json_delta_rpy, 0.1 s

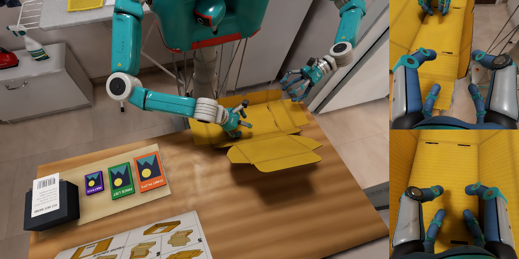R 451 -12 29, 3 71 -71, 70 -52 -49, 49, tips 0 -31 123, 32 0 123, 0 31 123, -30 0 123. L 379 219 63, 6 -82 -57, -72 -43 54, 75, tips 0 44 123, 44 0 123, 0 -44 123, -45 0 123. Base. Camera 781 -302 708, -47 14 -87, 30 95 -1

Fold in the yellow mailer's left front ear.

{"right": {"grip": 0.58}, "left": {"position": {"x": -0.1, "y": 1.0, "z": -0.7}}}
